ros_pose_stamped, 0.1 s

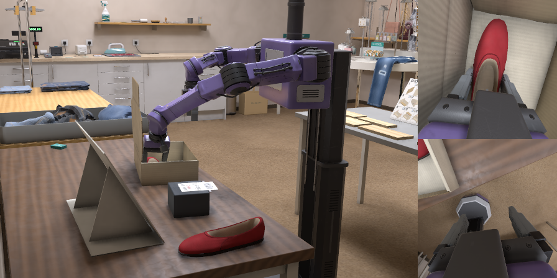R 399 -251 974, 1 -3 -100, -1 -100 3, 94. L 599 0 833, 8 -32 -95, -100 0 -8, 64. Base. Camera 810 1801 1379, -22 -95 -24, -97 23 2
right_pose: {position: {x: 0.3991, y: -0.2508, z: 0.9738}, orientation: {x: 1.000, y: -0.003, z: 0.005, w: 0.015}}
right_gripper: {position: 0.0937}
left_pose: {position: {x: 0.5985, y: -0.0001, z: 0.8333}, orientation: {x: 0.692, y: -0.703, z: 0.142, w: 0.083}}
left_gripper: {position: 0.0641}
base: {forward: 0.0000, left: 0.0000, turn_left: 0.000}

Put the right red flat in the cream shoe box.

right_pose: {position: {x: 0.3998, y: -0.2507, z: 0.9733}, orientation: {x: 1.000, y: -0.003, z: 0.005, w: 0.015}}
left_pose: {position: {x: 0.5986, y: -0.0002, z: 0.8292}, orientation: {x: 0.692, y: -0.704, z: 0.141, w: 0.082}}
left_gripper: {position: 0.0782}
